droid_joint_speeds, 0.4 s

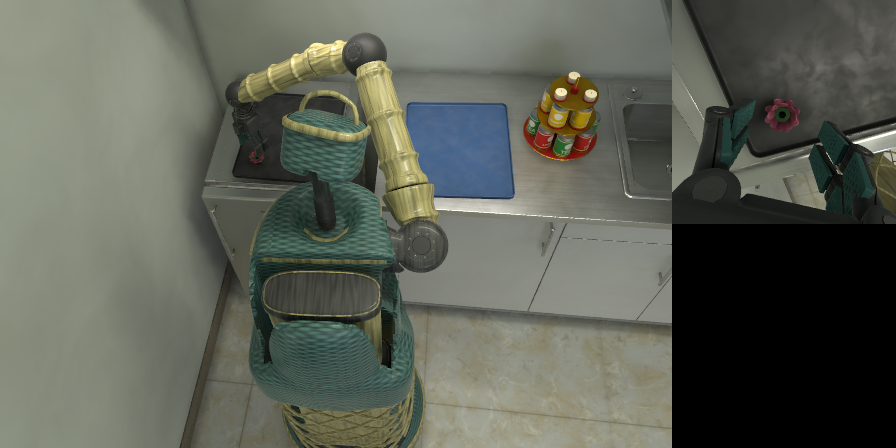R joints 119 -13 57 86 -53 -58 118, 619 331 43, 0 -1 -100, -62 -78 1, 74. Torso joints 655. Base. Camera -721 -163 1602, 54 10 -83, 7 -99 -8

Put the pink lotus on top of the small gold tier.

[-0.05, -0.04, -0.04, -0.03, -0.01, 0.04, 0.01, 0.34, -0.004, 0.000, 0.000, 0.000]
